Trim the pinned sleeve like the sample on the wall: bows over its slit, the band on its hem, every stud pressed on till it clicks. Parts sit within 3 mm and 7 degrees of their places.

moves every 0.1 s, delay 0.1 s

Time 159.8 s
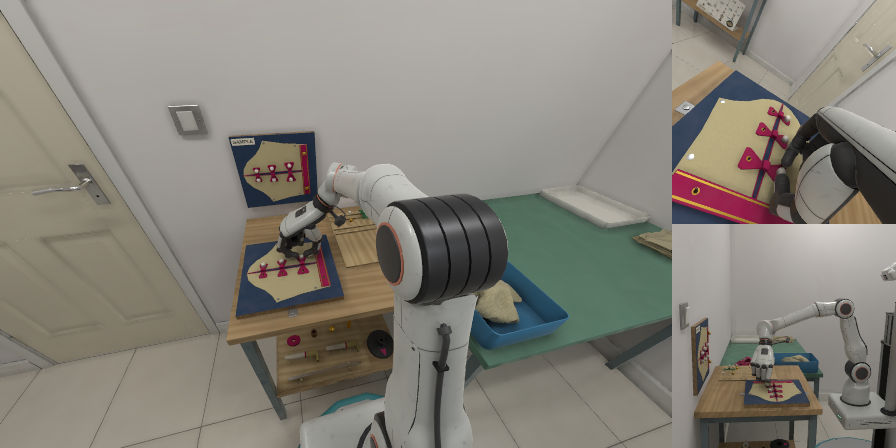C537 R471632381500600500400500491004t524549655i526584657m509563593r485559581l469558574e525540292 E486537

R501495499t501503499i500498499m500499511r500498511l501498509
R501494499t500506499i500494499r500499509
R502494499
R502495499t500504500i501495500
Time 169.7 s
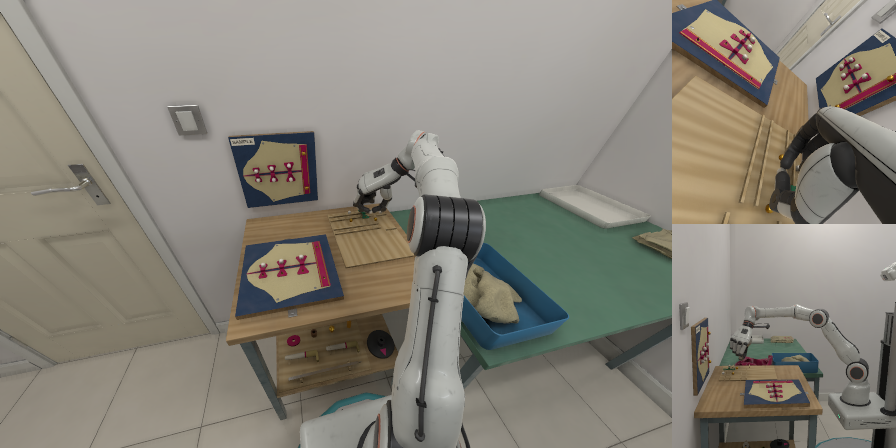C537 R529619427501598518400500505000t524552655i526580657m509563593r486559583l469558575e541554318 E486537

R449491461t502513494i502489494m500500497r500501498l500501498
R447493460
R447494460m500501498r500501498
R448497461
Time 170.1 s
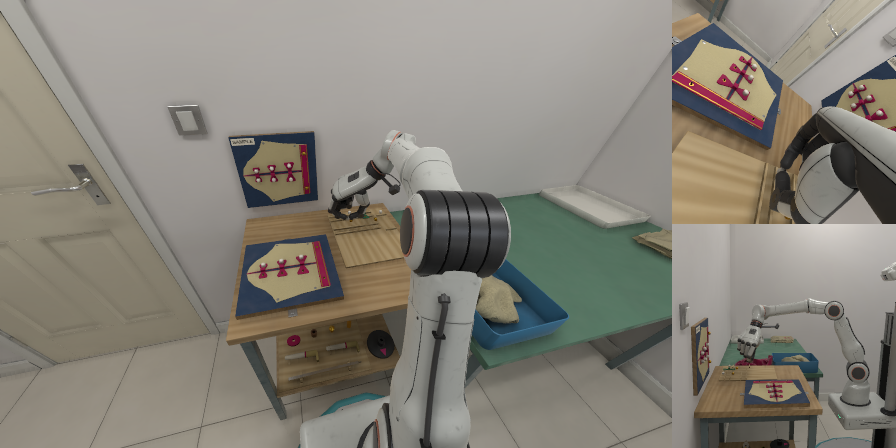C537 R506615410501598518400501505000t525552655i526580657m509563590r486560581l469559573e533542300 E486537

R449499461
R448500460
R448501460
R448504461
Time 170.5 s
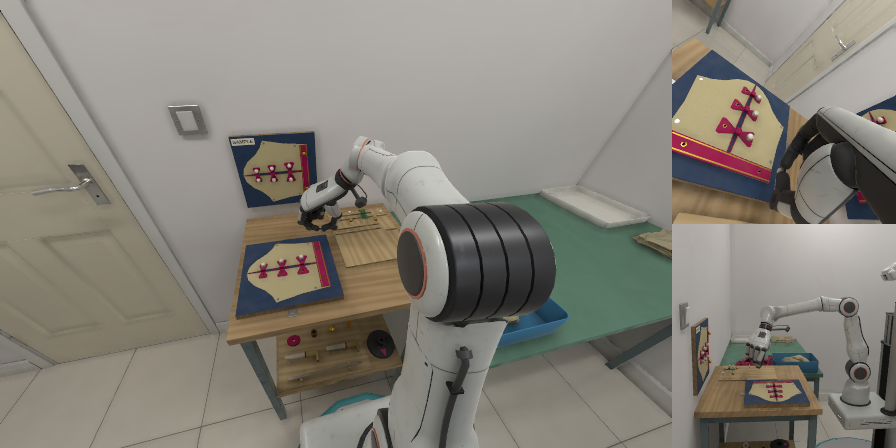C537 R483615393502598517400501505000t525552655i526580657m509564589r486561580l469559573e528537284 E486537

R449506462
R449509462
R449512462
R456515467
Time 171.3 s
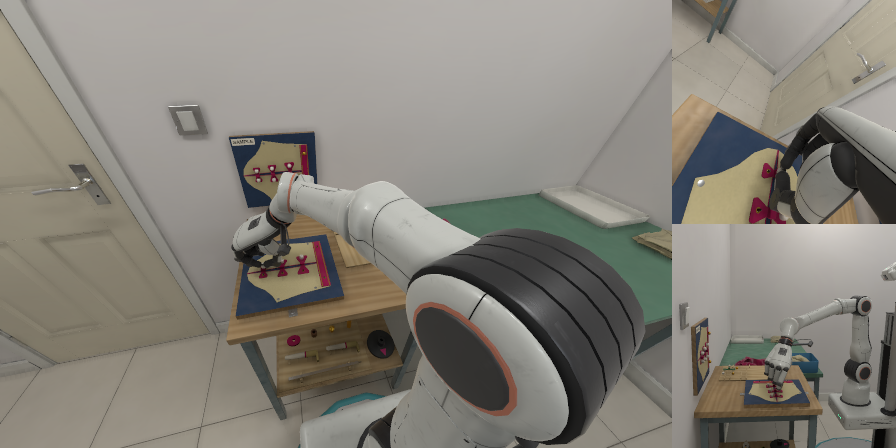C537 R445626364502598517400501505000t525552655i526580657m509564589r486561580l469559573e528535270 E486537

hold
hold
hold
R501499500500500500500
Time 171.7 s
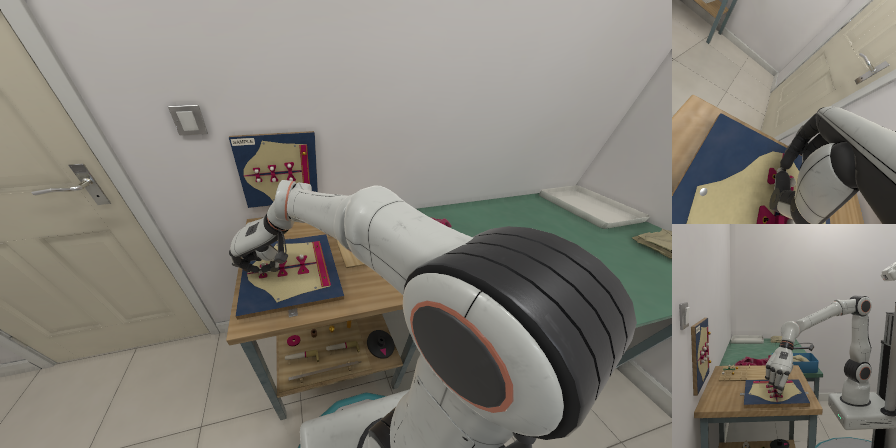C537 R444629363501599517400500504000t525552655i526580657m509564589r486561580l469559573e528535271 E486537

hold
R501500500
R503502501
R503503501
R502503501
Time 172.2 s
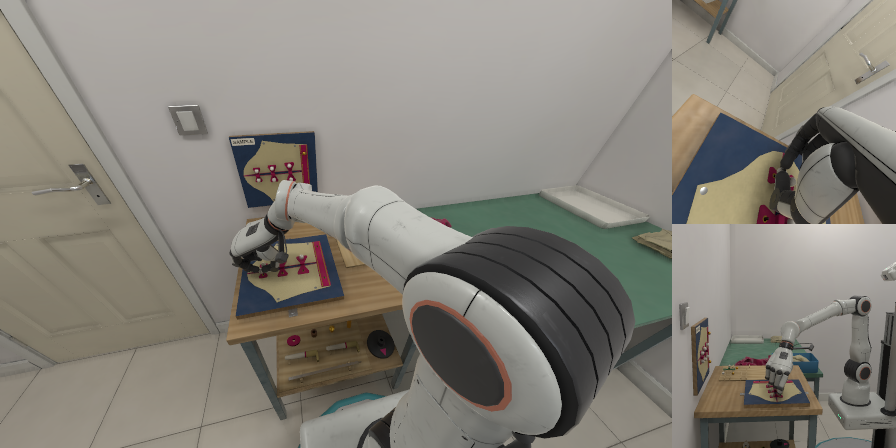C537 R444629363501599517400500504000t525552655i526580657m509564589r486561580l469559573e528535271 E486537

R501503500
R501502500
R501501500
R501501500
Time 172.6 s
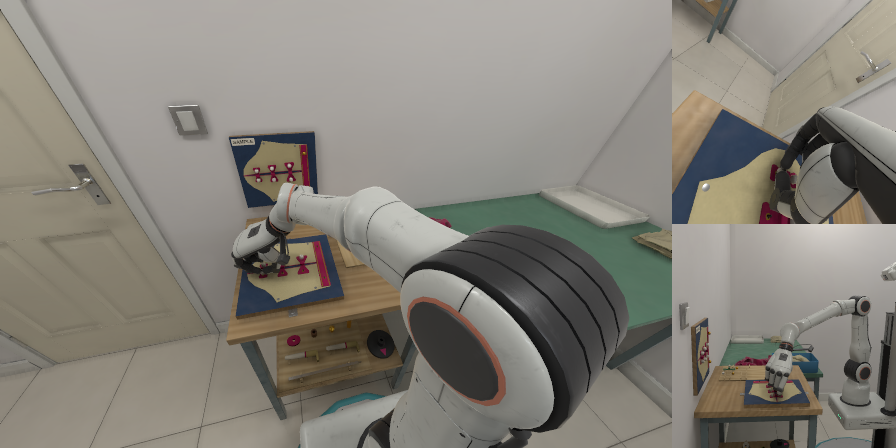C537 R444631363501599517400500504000t525552655i526580657m509564589r486561580l469559573e527536272 E486537

R501501499
R501501499
R501501500
R501502500
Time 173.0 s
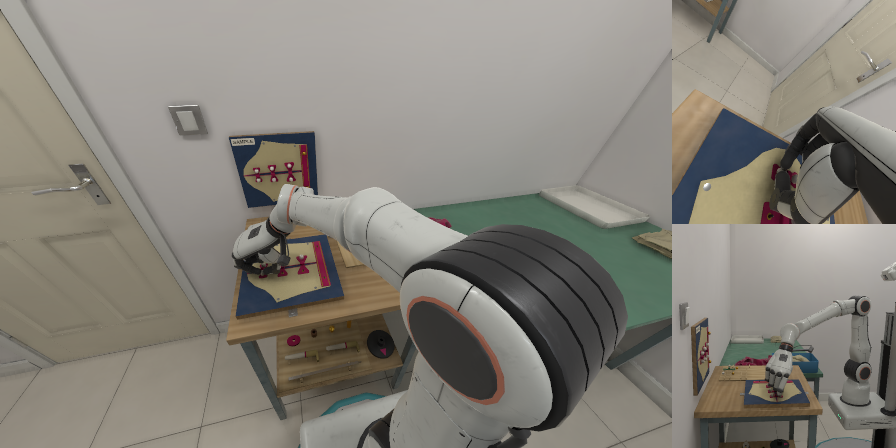C537 R444631363501599517400500504000t525552655i526580657m509564589r486561580l469559573e527536272 E486537

R501503500
R501503500
R501504500
R501499500
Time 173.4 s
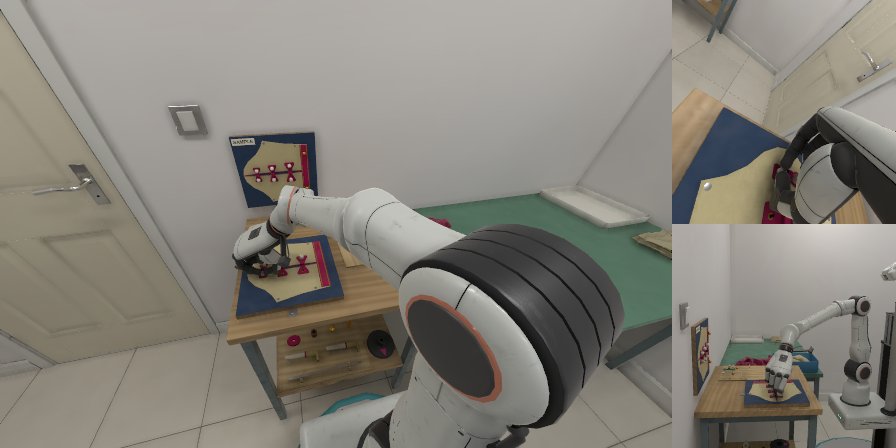C537 R444632363501599517400500505000t525552655i526580657m509564589r486561580l469559573e527536272 E486537

hold
hold
hold
hold
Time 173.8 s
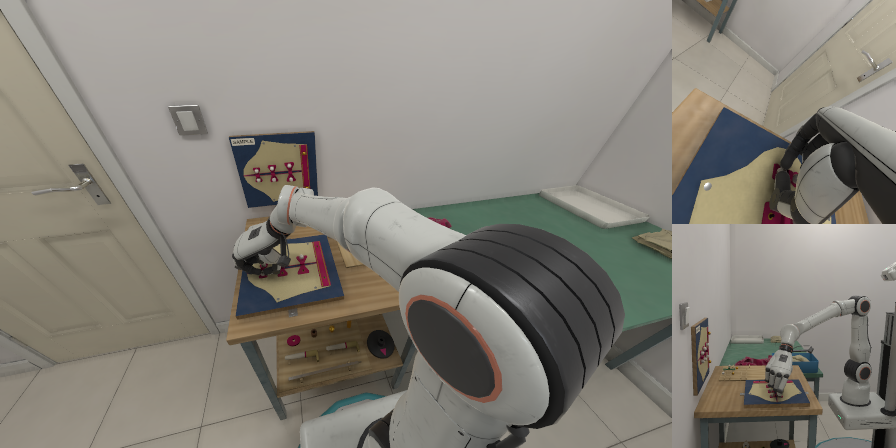C537 R444632363501599517400500504000t525552655i526580657m509564589r486561580l469559573e527536272 E486537

hold
Rt501508496i501493497
Rt500501499i500499499
R501498500t500499500i500501500
R501495500t500498500i500502500
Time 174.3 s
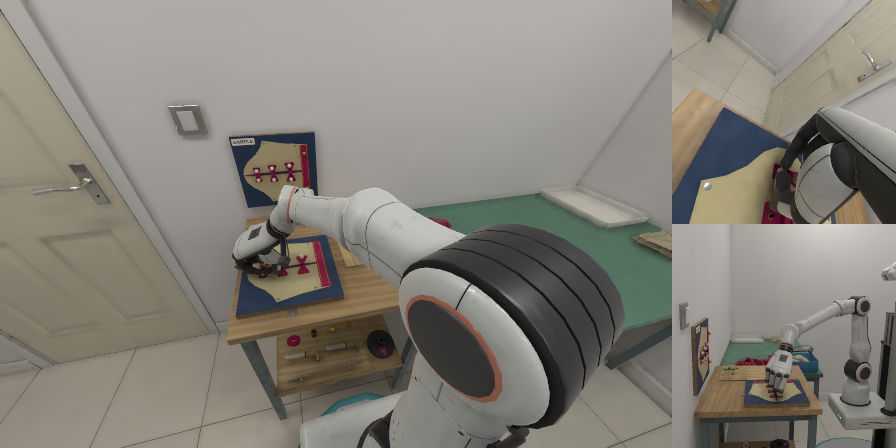C537 R444632363501599517400500504000t525552655i526580657m509564589r486561580l469559573e527536272 E486537

R501494500t500505498i501495498m499498515r500497513l501496511
R501494499m500498513r500497511l501497510
R502495499i501495498m500499508r500499507l501499506
R502496499t500502499m500500499r500500499l501501499
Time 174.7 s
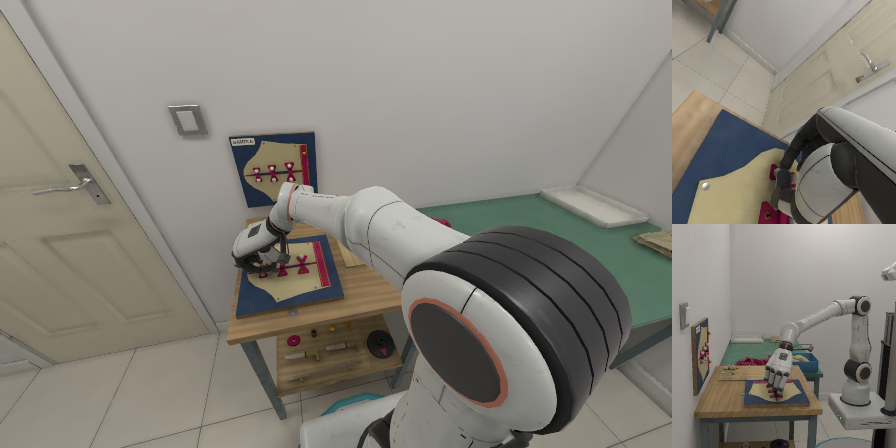C537 R445630363501599517400500504000t525556653i527577656m509562602r486558591l469556582e527536271 E486537

Rt500502499i500497499r500500498
R500502500t500500502i500499502m500500505r500499504l500499503
R500504500t500502502i500498502
R501505500t500503501
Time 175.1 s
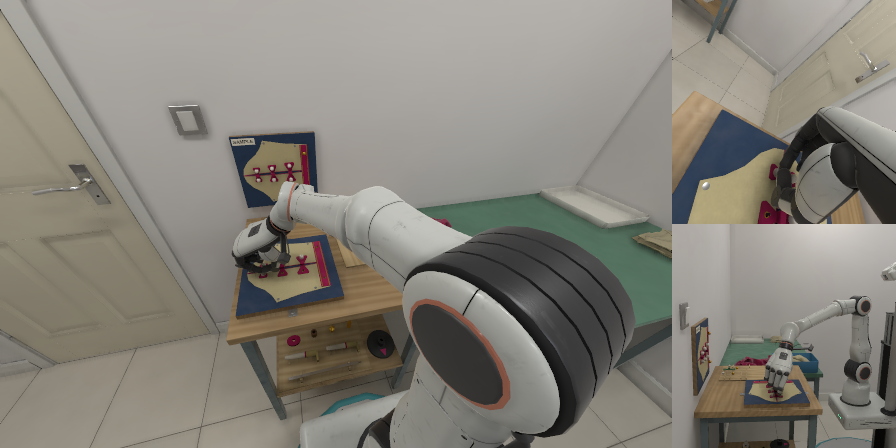C537 R445630363501599517400500504000t525556654i527575656m509561603r486557592l470556583e528535271 E486537

R502506499t501506497i501495497m500501498r500501498l501500498
R502508499t500503498i500497499m500499495r500500496l501501496
R501510500t501509495i501491496m500499495r500500496
R501511500t502516492i502486492m500500495r500500496l501501496
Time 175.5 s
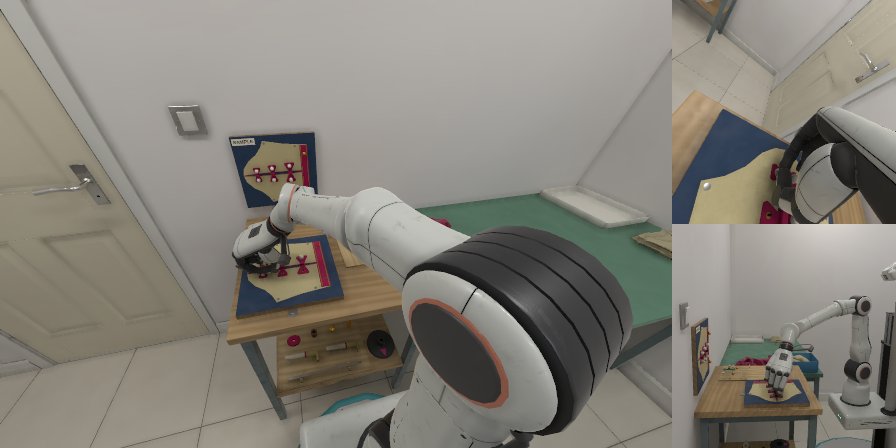C537 R444631363501599517400500505000t524557654i527574655m509561602r486557590l470556581e527536271 E486537

R502513500t503518492i503485492m500500495r500500496
R502515500i502485492m500500496r500501496l500501497
R501516501m500500496r500501496l500501497
R501518501m500500496r499501496l500501497
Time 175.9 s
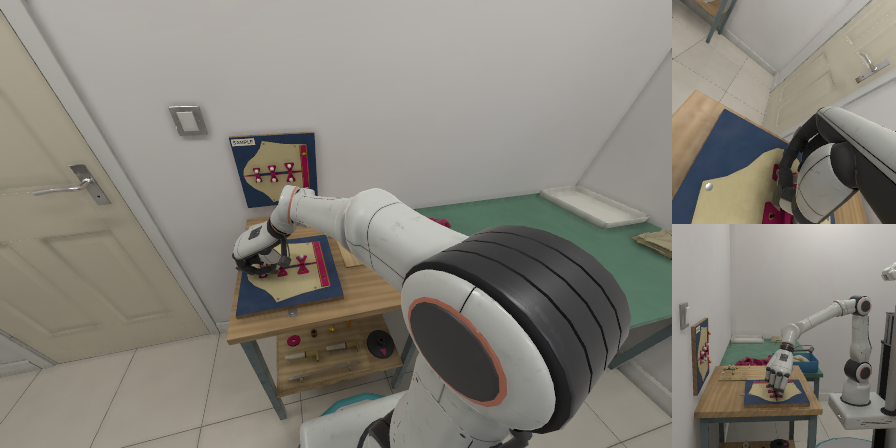C537 R444631363500598517400499505000t523558652i528573653m509561596r486558586l470557577e527536272 E486537

R502519501m500500496r499501496l500501497
R502521501m500501496l500501497
R502523501r500502498
R500500501500500499500m500502498r500502498
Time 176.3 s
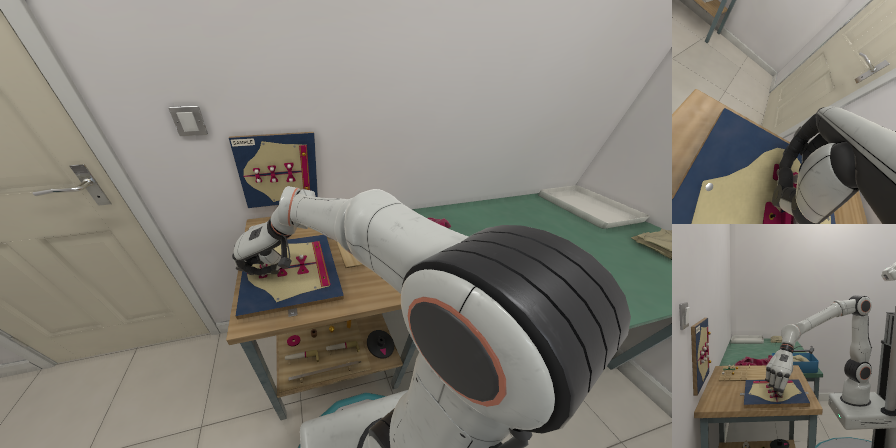C537 R444632364500598518400499505000t523558651i528573653m509562591r486559581l469559573e527536272 E486537

R501500501499500499500i502486494l500501499
Ri502485492r499502499
hold
hold
hold
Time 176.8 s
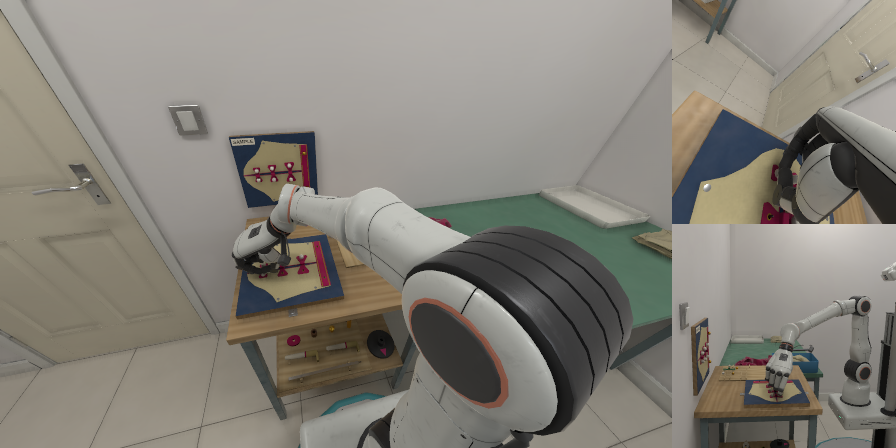C537 R444631363500599517400499505000t524559653i528573654m509564589r485561580l469560572e527536271 E486537

R502488500500500499500t503516492i502486492
R502475500t503511494i502490495m500501497r500501497l500501498
R501478500t502506496i501494497m500501496l499501497
Rt501501498i499499499m500501496r500501497
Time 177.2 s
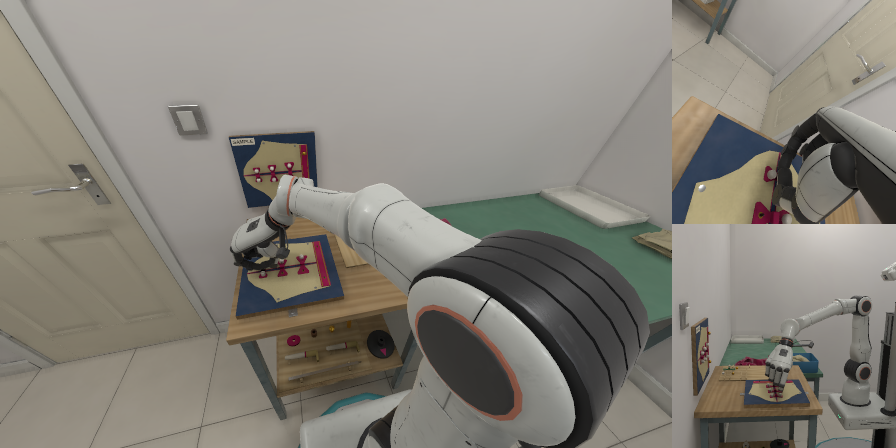C537 R445624363501599517400500505000t524559654i531573655m509564587r485562578l468561571e528535270 E486537

Rt499497500i496503501m500501499r500501499
Rt500498500m500499504r501499503l501498503
Rm500498507r501498505l502497505
Rt501503499i501498499m500498508r500497507l502497506
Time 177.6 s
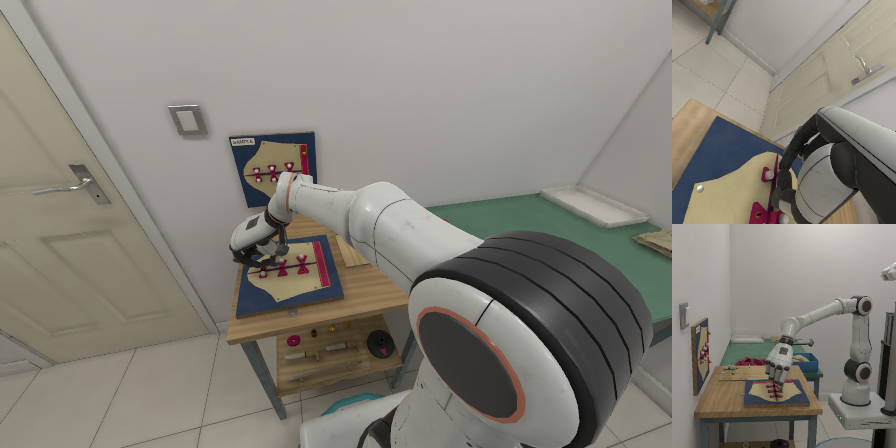C537 R445624363501599517400500505000t524556654i527576656m509564588r486561579l468559571e528535270 E486537

R501500500t502510495i502491495m500499506
R502500500t503516491i503485490m500500501r499500501l501500501
Rt502513493i501488492m500501496r500501497l500501498
Rt501507496i502493496r500501496l500501497
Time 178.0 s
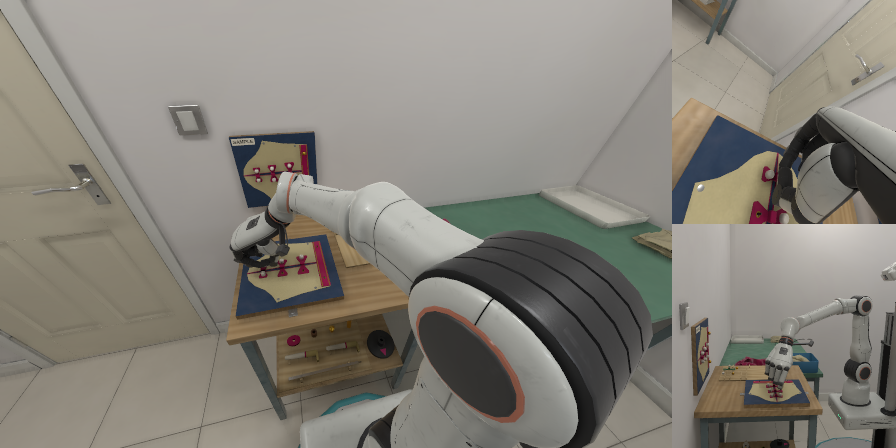C537 R445624363501599517400500505000t524559652i527573654m509563594r486559583l469557575e528535270 E486537

Rt501502499i502498499m500501496r500501496l500501497
Rt500497501i500502501m500501496r500501497l500501497
R503495501t500496501i499504501m500500499r500500499l500500499
R506487504t500491501i499509501m500498506r500500504l500500504
